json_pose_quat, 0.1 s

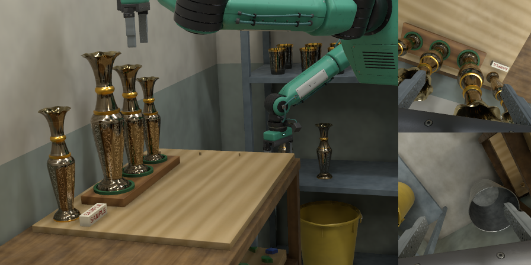R 561 -127 746, 0 0 -100, 0 100 0, 110. L 523 515 1247, 1 2 -100, -55 84 1, 110. Base. Camera -692 1599 1394, 67 -71 -24, -74 -67 -6
{"right": {"position": [0.561, -0.127, 0.746], "rotation": [0.001, -0.002, 1.000, 0.001], "gripper": 0.110}, "left": {"position": [0.523, 0.515, 1.247], "rotation": [0.006, -0.286, 0.958, 0.008], "gripper": 0.110}, "base": [0.000, 0.000, 0.000]}

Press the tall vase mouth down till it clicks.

{"left": {"position": [0.497, 0.476, 1.225], "rotation": [0.003, -0.286, 0.958, 0.005]}}
